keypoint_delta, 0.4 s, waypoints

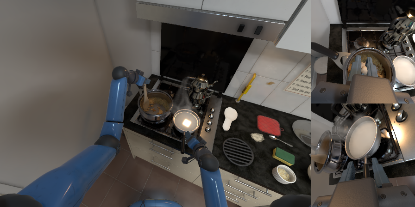R 197 711 355, -7 57 82, 75 57 -33, 42. L -53 544 635, 48 66 58, 77 0 -64, 14. Base. Head 0 50. Camera 911, 0 77 64, 100 0 0

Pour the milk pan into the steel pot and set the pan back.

R500527495493479508475497507 L536499448490501508511501491 B500500500 E501500
